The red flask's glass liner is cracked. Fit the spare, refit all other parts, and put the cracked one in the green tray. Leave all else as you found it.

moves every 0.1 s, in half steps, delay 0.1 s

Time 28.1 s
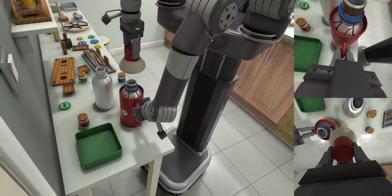C541 R493591419501600499451501587060e504467432 L503632379469569565590500544018e542528356

R467580567500522500500
R464586556500522500500
R467592545500522502500
R474598533500522504500
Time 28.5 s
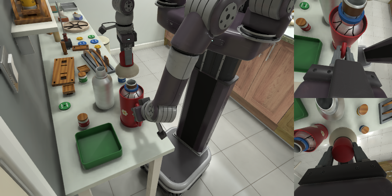C541 R485609434501600500466501594060e486482434 L503632379469569565590500543018e542528356

R484604518502522502500
R493606509502522502500
R500598504500522502500
R504584502500522502500
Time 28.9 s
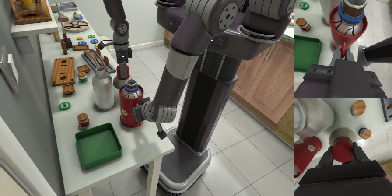C541 R481631438501600500482500598060e474505435 L503632379469569565590500543018e542528355

R504562500500518502500
R502538500500514502500
R502516500
hold
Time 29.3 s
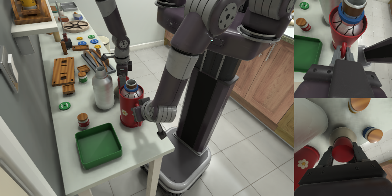C541 R481645438500600500495500600060e471520434 L503632379469569565590500543018e542528356

hold
R502500500500500500514
hold
hold
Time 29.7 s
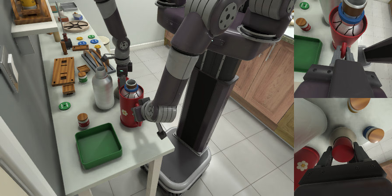C541 R481646438500600500496500600074e471520433 L503632379469569565590500543018e542528356

hold
R502494502
R502472502
R502448500
R502420498
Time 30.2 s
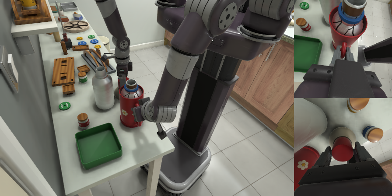C541 R481644438500600500496500600074e471518434 L503632379469569565590500543018e542528356

R503400494
R506394481500502500500
R514398465
R518406446
